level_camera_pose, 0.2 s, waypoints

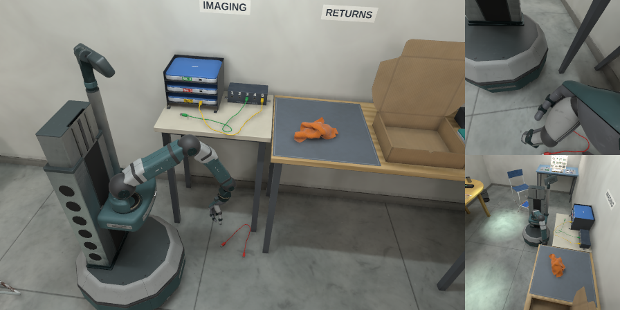R -59 1398 1125, 9 80 -59, -66 49 57, 19, tips 20 6 124, 20 41 116, 6 40 64. Base. Camera 1740, 1 64 77, 100 -2 0
R485850531509580441434549557019t500500500i500500500m500500500 B500500500

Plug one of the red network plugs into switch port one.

R485861531509580441435549557019t500499501i500499500m500501500 B500500501
